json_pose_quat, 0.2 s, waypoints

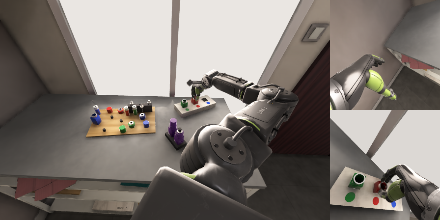R 208 -781 81, 2 -4 -100, 61 -79 4, 26, tips 15 25 124, 24 63 125, 7 68 125, -10 42 59, -21 41 54. L 579 111 232, 0 0 -100, -100 0 0, 96, tips 15 12 123, 21 -106 124, 4 -106 125, -13 -107 122, -28 -104 102. Base. Head -63 41. Camera 60 -78 581, 35 -67 -66, -89 -46 0
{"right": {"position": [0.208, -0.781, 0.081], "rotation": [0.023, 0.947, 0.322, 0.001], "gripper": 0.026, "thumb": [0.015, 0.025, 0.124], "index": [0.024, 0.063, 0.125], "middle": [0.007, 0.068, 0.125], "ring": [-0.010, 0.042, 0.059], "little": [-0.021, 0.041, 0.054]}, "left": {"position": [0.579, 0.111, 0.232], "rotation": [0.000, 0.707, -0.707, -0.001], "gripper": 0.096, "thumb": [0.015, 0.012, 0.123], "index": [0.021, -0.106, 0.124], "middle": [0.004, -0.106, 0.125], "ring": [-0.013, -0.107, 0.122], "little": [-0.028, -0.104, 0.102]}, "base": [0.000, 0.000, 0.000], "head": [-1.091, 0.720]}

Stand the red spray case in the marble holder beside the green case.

{"right": {"rotation": [0.022, 0.947, 0.321, 0.001], "gripper": 0.011, "thumb": [0.015, 0.027, 0.124], "index": [0.024, 0.061, 0.124], "middle": [0.006, 0.066, 0.125], "little": [-0.021, 0.040, 0.054]}, "left": {"position": [0.580, 0.111, 0.232]}, "head": [-1.090, 0.719]}
